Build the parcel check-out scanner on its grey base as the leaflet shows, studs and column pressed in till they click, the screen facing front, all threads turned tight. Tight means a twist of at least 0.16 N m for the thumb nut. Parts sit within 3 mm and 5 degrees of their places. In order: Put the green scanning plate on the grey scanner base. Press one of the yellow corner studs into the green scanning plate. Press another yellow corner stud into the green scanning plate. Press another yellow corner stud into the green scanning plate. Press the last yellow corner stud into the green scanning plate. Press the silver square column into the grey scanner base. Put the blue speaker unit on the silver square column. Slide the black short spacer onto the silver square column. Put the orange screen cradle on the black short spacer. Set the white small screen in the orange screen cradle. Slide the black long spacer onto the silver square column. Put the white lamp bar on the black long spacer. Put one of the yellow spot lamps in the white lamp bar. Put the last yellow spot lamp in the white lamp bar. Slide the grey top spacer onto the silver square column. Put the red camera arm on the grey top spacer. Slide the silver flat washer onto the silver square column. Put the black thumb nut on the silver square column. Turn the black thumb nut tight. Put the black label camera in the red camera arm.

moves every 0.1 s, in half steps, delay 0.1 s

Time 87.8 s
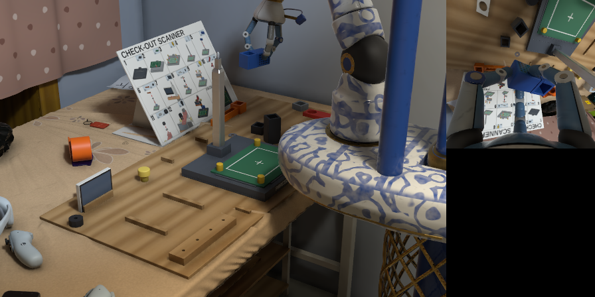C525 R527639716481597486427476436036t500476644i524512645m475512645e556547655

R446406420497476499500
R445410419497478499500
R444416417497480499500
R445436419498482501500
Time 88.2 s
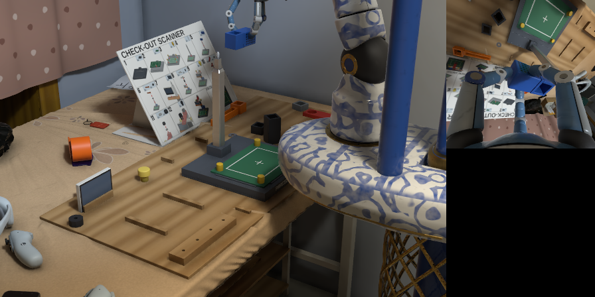C525 R515620699484597482438476425036t500476644i524512645m475512645e557538641

R447460422498484501500
R460490440
R472510461497496499500
R486516480
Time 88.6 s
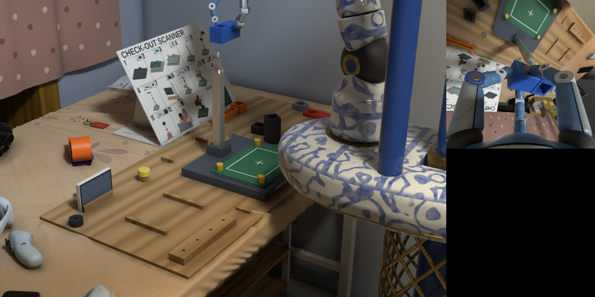C525 R506614685486597481445476420036t500476644i524512645m475512645e558534632

R496512493
R499506498
R500502500
hold
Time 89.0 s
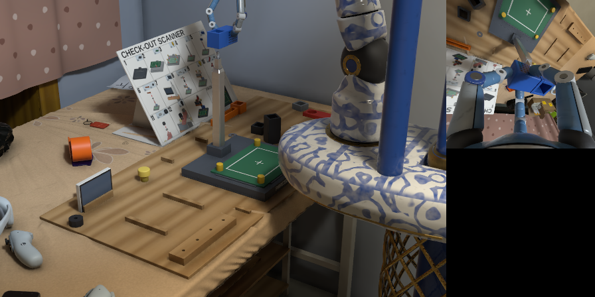C525 R505616684486597480445475420036t500476644i524512645m475512645e558534632

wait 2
R500502500
R501508502
R501520502502500499500
R501534502e488504500
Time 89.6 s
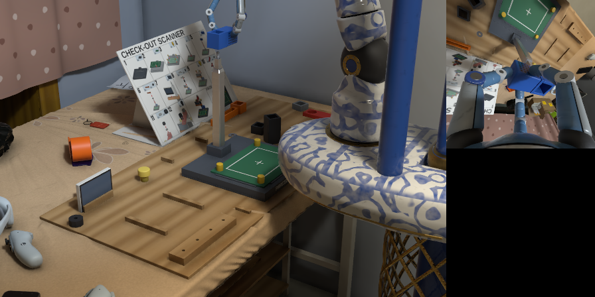C525 R505617684486597480445475420036t500476644i524512645m475512645e558534632

R500546500502500499500
R500554500
R501558502
R501562502
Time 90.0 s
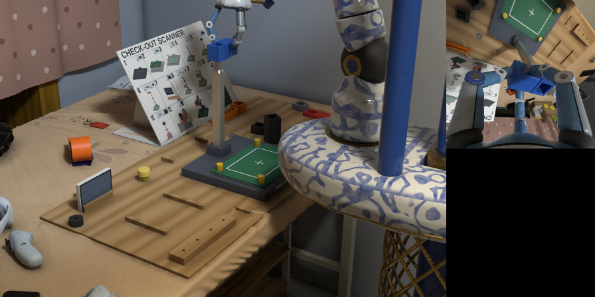C525 R505626684487597480445476420036t500476644i524512645m475512645e555536633

R500566500
R500570500t500509496i482493492m519493493
R502572499
R502574499
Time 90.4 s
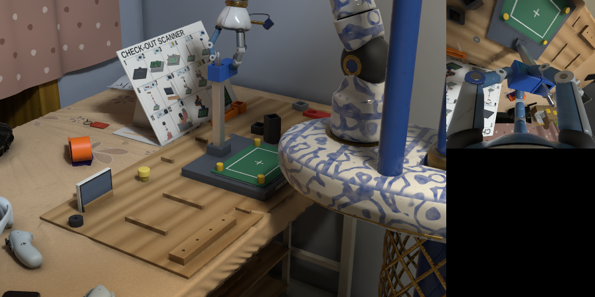C525 R505640684487597480445476420036t500476644i524512645m475512645e552538638

R500572500
R500572500
R500572500
R500572500
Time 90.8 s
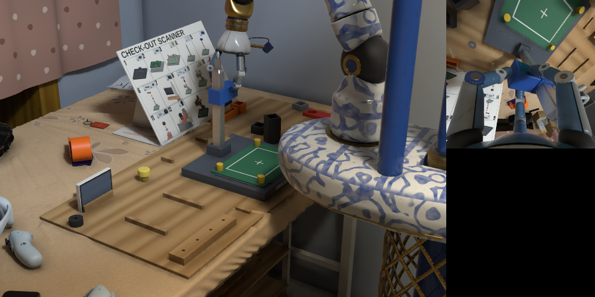C525 R505656684487597480445476420036t500476644i524512645m475512645e547543644

R500572500
R500572500
R502570499e476534526
R502566499
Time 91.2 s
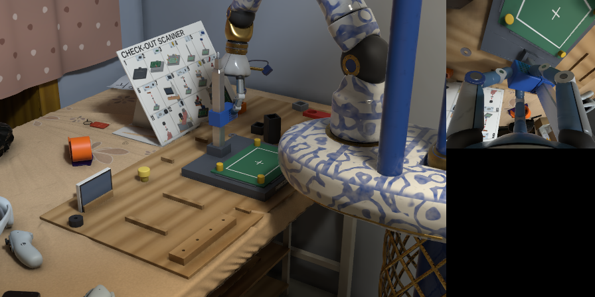C525 R505671684487597480445476420036t500476644i524512645m475512645e543550651

R500554500
R500538500
R500522500
R500510500
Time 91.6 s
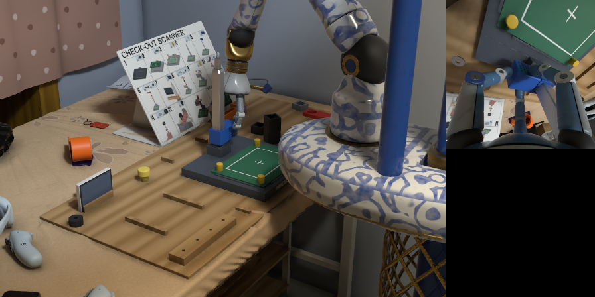C525 R505683684487597480445476420036t500476644i524512645m475512645e539557656

hold
Ri481494492m519493492
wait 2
Rt500504499i490497497m510496497
Rt500499500i500499500m501500500
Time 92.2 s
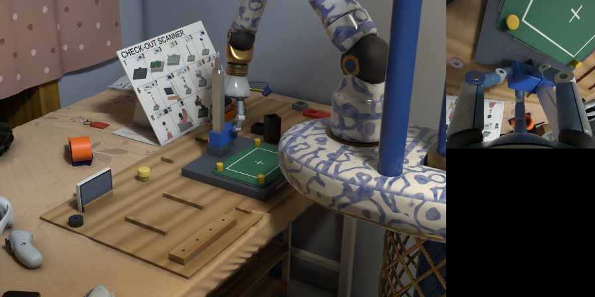C525 R505684684486597481445476420036t500477644i524512645m475513645e539557657

Ri501500500m499500500
Rt500499500i501501500m499501500
Rt500498500i501501500m499501500
Rt500497500i502502500m498502500
Rt500493501i505504500m495504500
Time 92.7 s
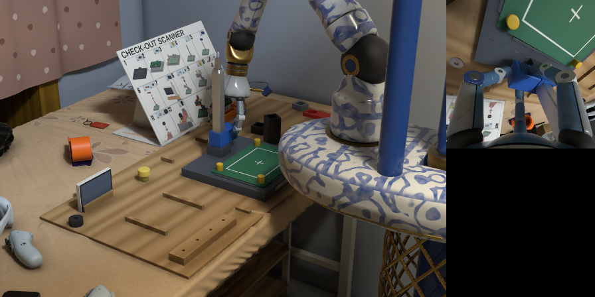C525 R505684684486597481444476420040t500474645i526513646m473513646e539557657

Rt500493501i504504500
Rt500494502m498503501
Rt500496501i502502501
Rm500501501
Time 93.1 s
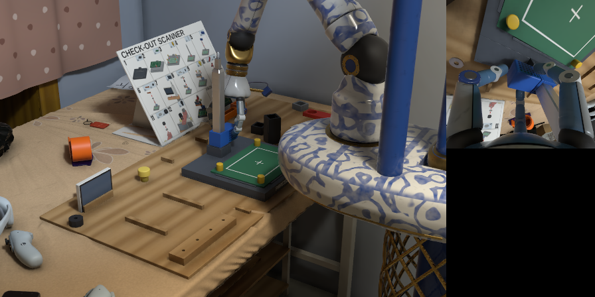C525 R505684684486597481444476420053t500467646i530516646m469517646e539557657

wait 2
R500496500
R501490502
R503476505500502500500
R506464510499508498500i498500500m501499500
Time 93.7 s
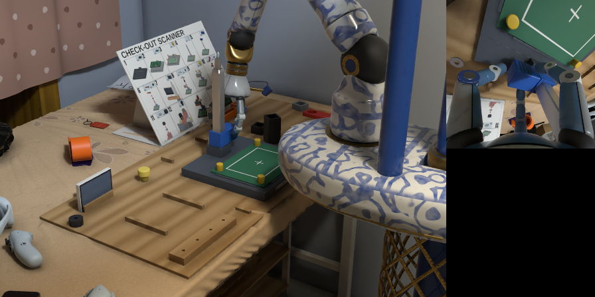C525 R505684684486597481445476420056t500464646i532517647m469518647e539557656

R511456514499524494500t500501500i499500500
R512456521497542490500
R517464529496564486500
R521476536496580481500
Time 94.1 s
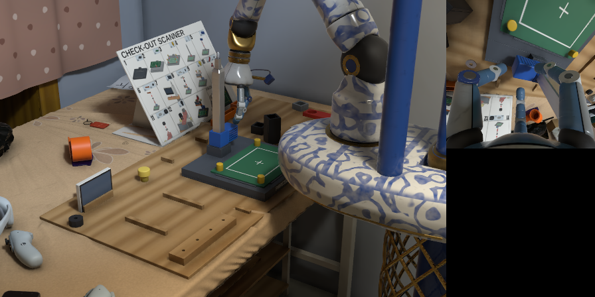C525 R507675687487597482431478431054t500465646i531518647m470517647e541553653

R521488539496590481500e476506486
R521498539496594481500e471512490
R520502537497596483500e471516494
R520504537497596483500
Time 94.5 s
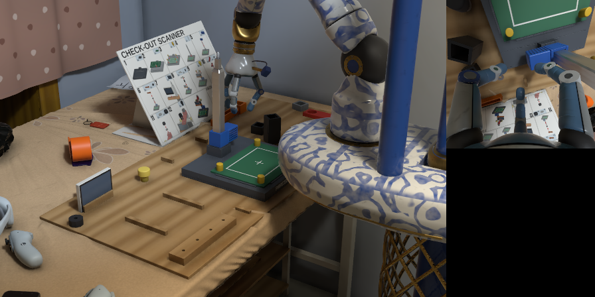C525 R511672695490598485402488486054t500465646i531518647m470517647e537553650

R520506534498596485500
R519510535501596486500
R519510535501596486500
R519512533502596487500
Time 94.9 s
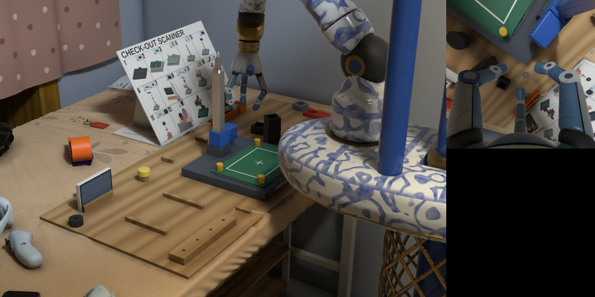C525 R516674703492599490416499553054t500465646i531518647m470517647e531557650

R519512533503596489500e467532496
R520514534504596491500
R519518535504596491500
R519522535505596492500
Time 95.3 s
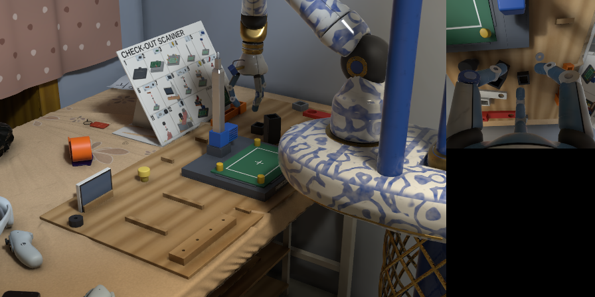C525 R520677710496600494471504596054t500465646i531518647m470517647e525564650

R518532534503592494500
R517538532504582495500
R514542524505560497500e479544512
R511540514503538498500
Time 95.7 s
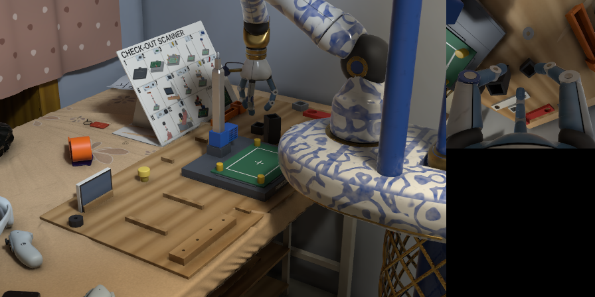C525 R524683717499600497536503593054t500465646i531518647m470517647e520573653

R504528507502518499500
R502516503
hold
hold
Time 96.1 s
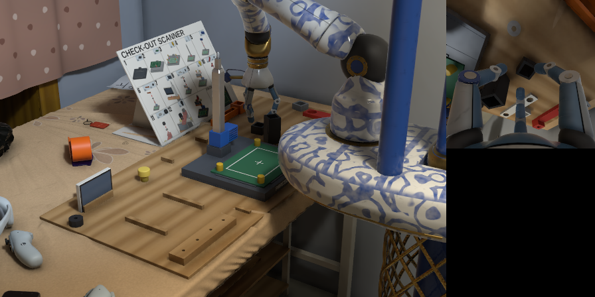C525 R526689719500600499552501585054t500465646i531518647m470517647e518579655

hold
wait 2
R500504500
R500510500
R499522498500502500500
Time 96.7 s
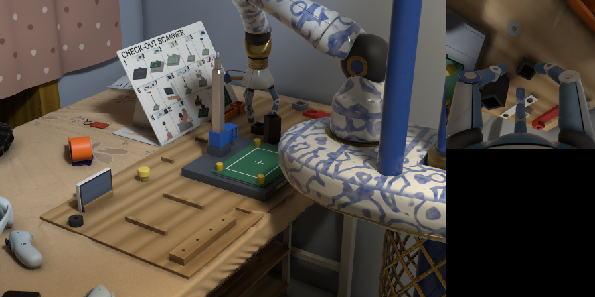C525 R526690719500600499552501586054t500465646i531518647m470517647e518579655

R499532498
R499536498
R500534500t500502500i497499500m503499500
R500524500t500508500i495497500m505498500
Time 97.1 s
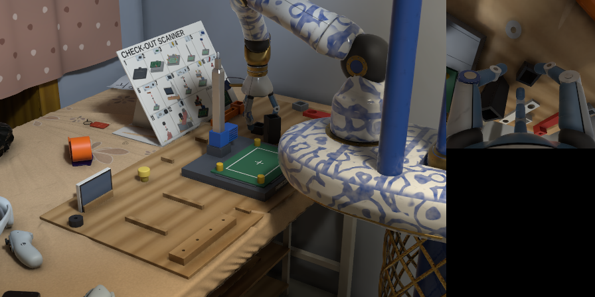C525 R525696719500600499553501585054t500465646i531518647m470517647e518582657

R500514500t500505500m505497500
Rt500505500i495497500m505497500
Rt500504500i495497500m505497500
R500500500t500501500i497499499m503498499
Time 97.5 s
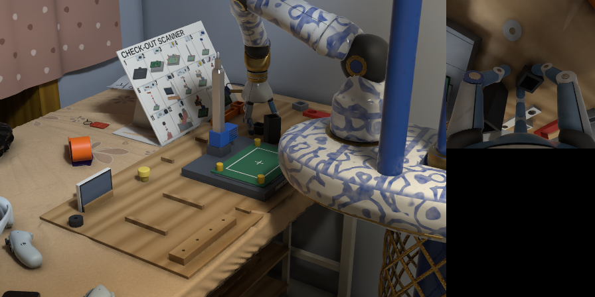C525 R525699719500600499553501585043t500472646i526515647m474515647e518585658

Rt500503498i493497497m507496497
Rt500504498i491496496m509496496
hold
hold
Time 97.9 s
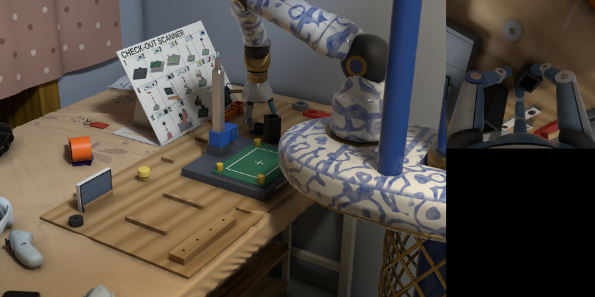C525 R525700719500600499553501585037t500476645i525513646m475512646e518585658

Ri492498498
hold
hold
R500494500
